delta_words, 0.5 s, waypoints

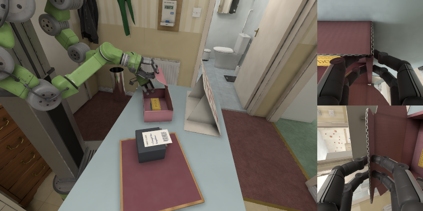R 6 306 689, 93 35 8, -35 94 -3, 0, tips 18 -5 143, 18 8 145, -18 9 145, -18 -4 144. L -19 502 803, 49 87 5, -10 0 99, 3, tips 19 9 144, 18 -10 144, -18 -9 144, -18 10 145. Base. Camera 553, 4 61 79, 100 -6 0

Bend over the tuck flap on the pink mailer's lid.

R left 12 down 39 near 1 tipright 4t500499500i500501500m500501500r500499500 L right 1 up 1 tipaway 0 close 3t500482489i500528484m500528483r500471483 B500500500
